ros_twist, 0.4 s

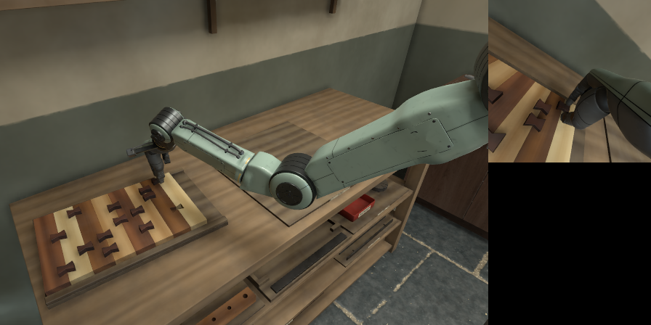R 821 150 70, 3 -1 -100, 95 -31 3, 8, tips 19 36 149, 21 75 150, 8 52 90, -13 49 79. Base. Camera 89 557 649, 56 -61 -56, -74 -67 0

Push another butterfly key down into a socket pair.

twist: {linear: {x: -0.020, y: 0.004, z: -0.014}, angular: {x: 0.00, y: 0.00, z: 0.00}}
gripper: {position: 0.008}
thumb: {thumb_x: 0.000, thumb_y: 0.000, thumb_z: 0.000}
index: {index_x: 0.000, index_y: 0.000, index_z: 0.000}
middle: {middle_x: 0.000, middle_y: 0.000, middle_z: 0.000}
ring: {ring_x: 0.000, ring_y: 0.000, ring_z: 0.000}
cmd_vel: {linear: {x: 0.000, y: 0.000}, angular: {z: 0.000}}
